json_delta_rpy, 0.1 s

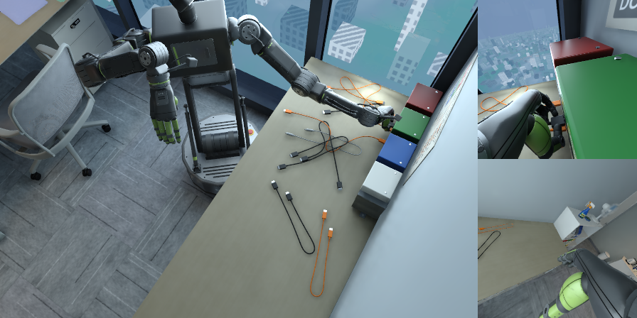R 500 -52 526, 0 0 -100, 100 0 0, 96, tips 15 -12 123, 21 106 124, 4 106 125, -13 107 122, -28 104 102. L 344 780 60, 22 41 -88, 87 -48 -1, 7, tips 15 -32 106, 18 -62 109, 6 -45 63, -11 -43 56, -22 -42 51. Base. Camera 1150 161 1526, -45 -3 -89, 10 99 -8

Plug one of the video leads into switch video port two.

{"left": {"position": {"x": 0.1, "y": 0.4, "z": 0.2}, "grip": 0.00}}
